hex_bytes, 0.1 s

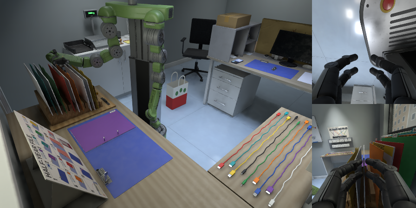R -591 498 1182, 65 0 -76, -76 6 -64, 5, tips 18 -11 147, 18 11 147, -18 11 146, -18 -11 147. L 33 1171 1345, 26 94 24, -71 2 70, 29, tips 18 23 146, 18 -22 147, -18 -22 147, -18 22 147. Base. Camera 1576, 1 55 84, 100 -1 0

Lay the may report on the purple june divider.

80080480E800800800F698008198008007EB7FF8007EC80180081A801800800800800800800C45800800800800800800800800800800800800800800800
